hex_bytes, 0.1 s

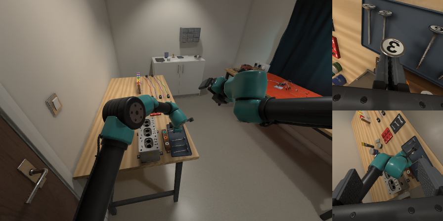R 197 275 516, -27 54 79, 80 59 -13, 94. L 67 645 684, -2 86 51, 11 51 -85, 5. Camera 737, 0 59 81, 100 0 0

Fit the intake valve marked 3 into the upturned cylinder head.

7EB7F981E8037F27DA6CF7C47E57C587C8E27D3FFF
